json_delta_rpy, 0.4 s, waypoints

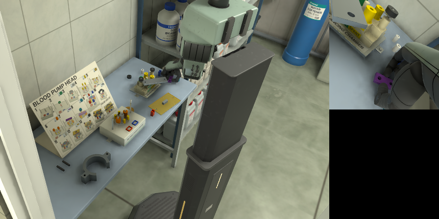R 560 -395 3, 2 1 -100, 89 45 2, 7, tips 23 37 128, 24 73 131, 8 52 78, -14 50 70. Base. Camera -557 807 1257, 50 -54 -68, -66 -74 10

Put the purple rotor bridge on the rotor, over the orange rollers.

{"arm": {"position": {"x": 0.2, "y": 6.3, "z": 46.7}, "grip": 0.00, "thumb": {"thumb_x": 0.0, "thumb_y": 4.4, "thumb_z": -1.7}, "index": {"index_x": 0.8, "index_y": -4.7, "index_z": -2.3}, "middle": {"middle_x": 0.0, "middle_y": 1.0, "middle_z": -2.2}, "ring": {"ring_x": 0.0, "ring_y": 1.8, "ring_z": -2.7}}, "base": {"forward": 0.1, "left": 0.0, "turn_left": 0.0}}
